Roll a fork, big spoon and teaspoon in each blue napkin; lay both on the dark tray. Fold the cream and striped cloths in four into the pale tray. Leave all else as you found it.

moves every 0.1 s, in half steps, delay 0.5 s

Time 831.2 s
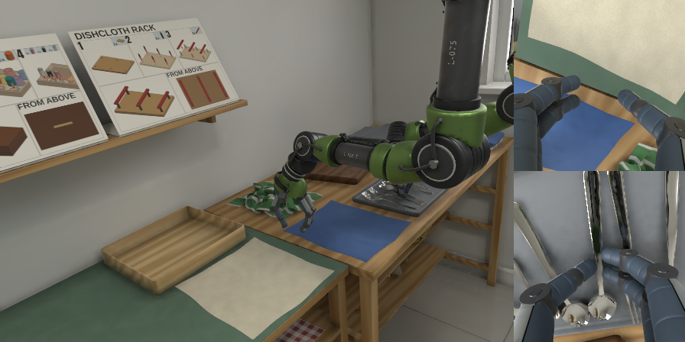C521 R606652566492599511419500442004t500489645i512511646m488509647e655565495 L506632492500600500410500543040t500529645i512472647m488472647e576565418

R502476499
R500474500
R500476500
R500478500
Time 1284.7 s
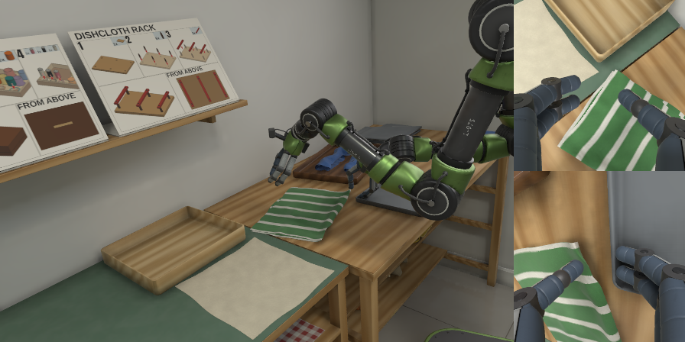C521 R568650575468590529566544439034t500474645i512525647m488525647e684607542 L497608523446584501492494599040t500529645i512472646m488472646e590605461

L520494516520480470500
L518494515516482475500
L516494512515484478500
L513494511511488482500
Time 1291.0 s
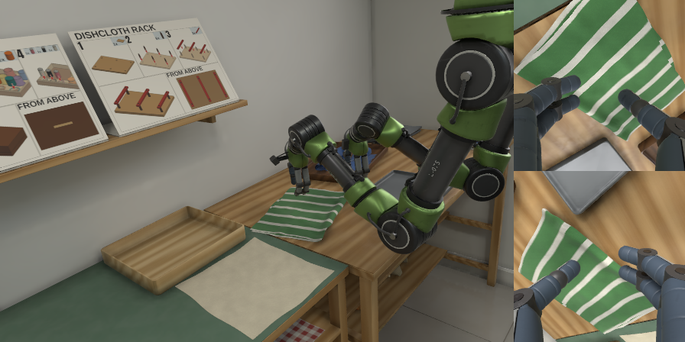C521 R560622546495597524522525406040t500471645i512528647m488528647e637620504 L514622535494597523478476595040t500529645i512472646m488472646e566618448

B487569426
B487565430
B488560435
B488555440
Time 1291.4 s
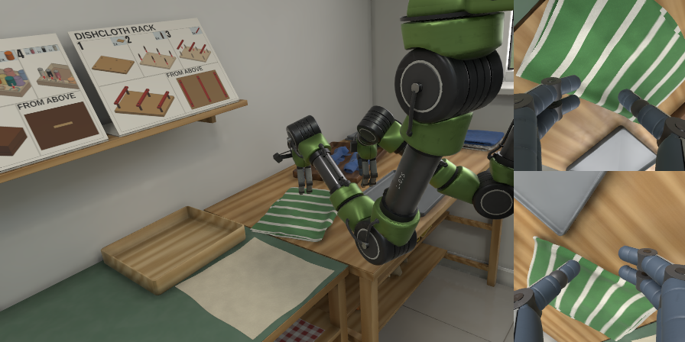C521 R566622536500597525501525403040t500471645i512528647m488528647e633620479 L519622536500597524500476597040t500529645i512472646m488472646e551618440

B489549447
B491542454
B492535463
B494527471
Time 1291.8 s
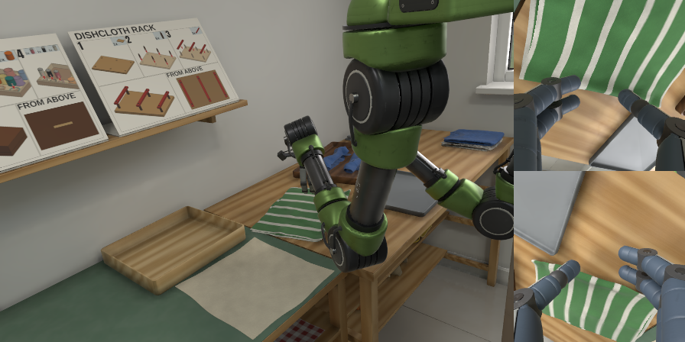C521 R570622526506597524480525405040t500471645i512528647m488528647e623620456 L523622536505597524521476595040t500529645i512472646m488472646e535618435

B495519480
L503498498 B497510489
hold
hold
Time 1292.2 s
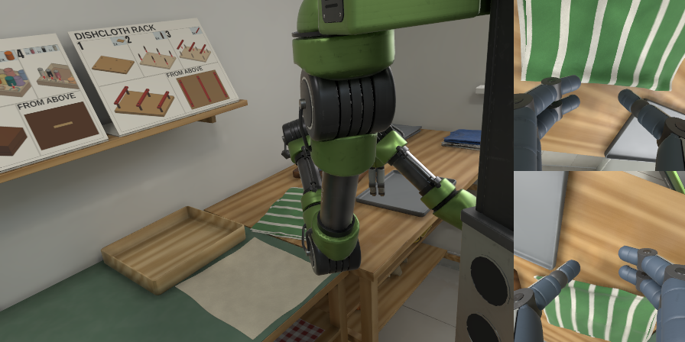C521 R571622518509597523466525409040t500471645i512528647m488528647e613620441 L527622536509597523535476590040t500529645i512472646m488472646e522618434

hold
hold
hold
R491500505 L493500504t500501500i500499500
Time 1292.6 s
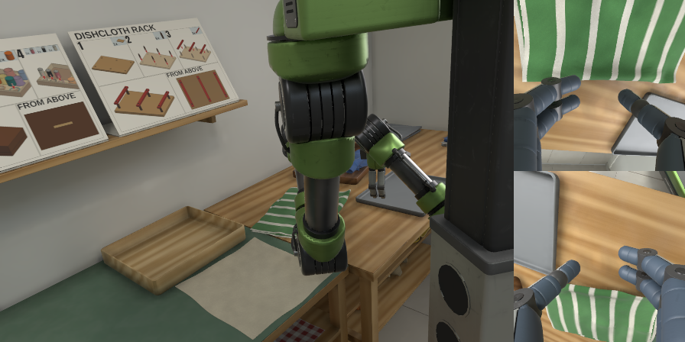C521 R571622515511597522460525412040t500471645i512528647m488528647e608620435 L528622535510597522541476588040t500529645i512472646m488472646e517618434

R484500513498500501500 L487500514498502501500
R473504526497502502500 L476502527497502502500
R463506537495502503500 L468506536495504503500
R455510543493502504500 L463510544495504503500
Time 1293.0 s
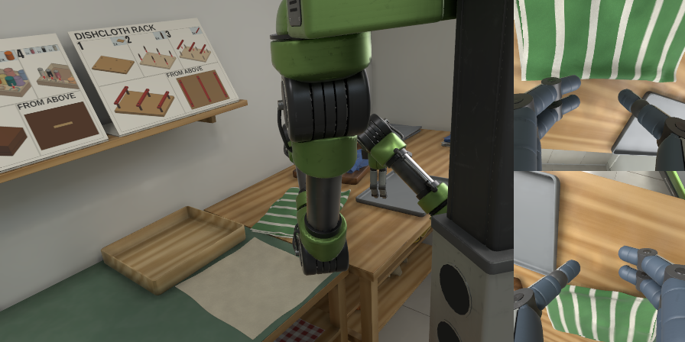C521 R572622515511597522460525412040t500471645i512528647m488528647e608620435 L529622535510597522541476588040t500529645i512472646m488472646e517618434

R451512548493502504500 L459514546493504504500
R451514548493502504500 L458514548493504504500
R451516548494502506500 L458516548493504504500
R453518547494502506500 L458518548495504503500
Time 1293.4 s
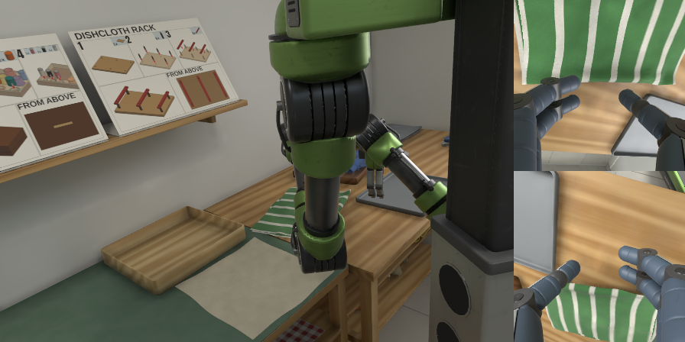C521 R570623517511597521460524412040t500471645i512528647m488528647e606620437 L527622537510597521541477588041t500530645i512472646m488472646e517617436

R453522547494502506500 L460522547495504503500
R453522547493502504500 L460522547495504503500
R453524547493502504500 L462524547493504504500
R456524548491502505500 L463524548491504505500
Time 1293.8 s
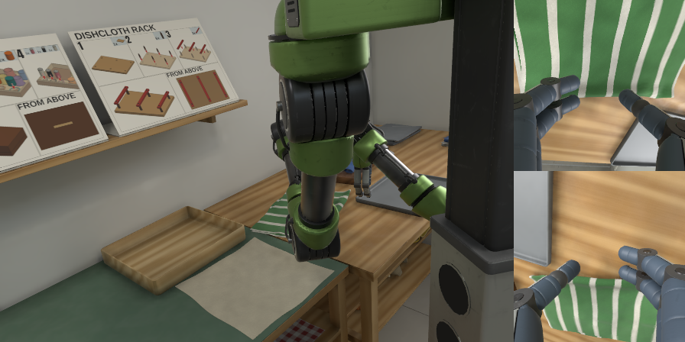C521 R562625524509598517458520411040t500471645i512528647m488528647e600616444 L520625544508598517544481588041t500530645i512471646m488472646e514614443

R457528549492502507500 L461526549492504507500
R455530550490502508500 L462530551490504508500
R455534550490502508500 L462534551490504508500
R457538549489504509500 L464538550489506509500
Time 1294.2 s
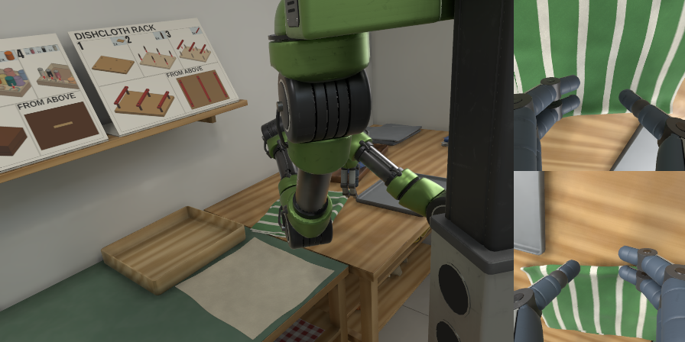C521 R554628532507599513457515411040t500471645i512528647m488528647e595611450 L514628552507599513546485587041t500530645i512471646m488472646e511609450

R461542545490504506500 L466542546490506506500
R469546538490502506500 L473546538490506506500
R475548530491502505500 L478548531492504507500
R484552520494502506500 L487552521494502506500
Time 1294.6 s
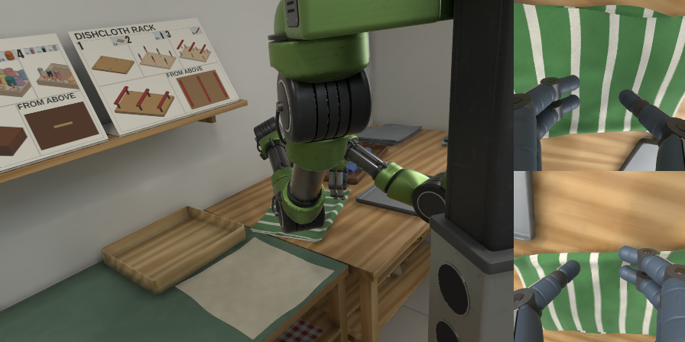C521 R546633540505600508455509411040t500471645i512528647m488528647e590606458 L507633560505600508548491587041t500530645i512471646m488472646e509603458

R490554515 L492552514
R495550507 L497548506
R499542503 L498540501
R500526500 L499526498
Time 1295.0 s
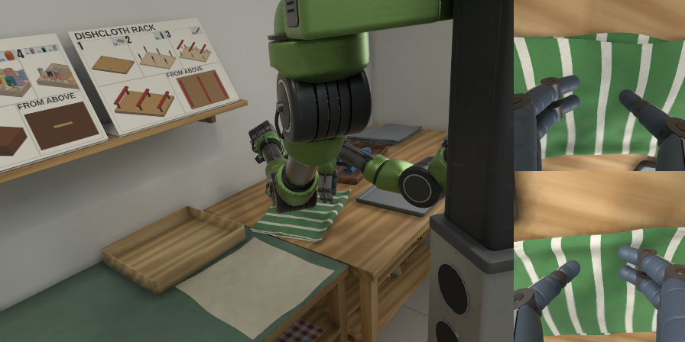C521 R539640548502600501453502412040t500471645i512528647m488528647e585598465 L501640568501600501551498586041t500530645i512471646m488472646e506594467

R502512499
hold
hold
hold
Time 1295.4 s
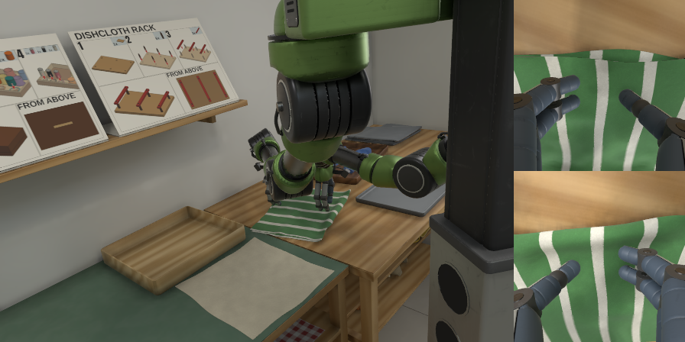C521 R537648551500600498452498412040t500471645i512528647m488528647e583594469 L499649571499600498552502585041t500530645i512471646m488472646e505589472

L502496499
hold
R503498498
R506498499
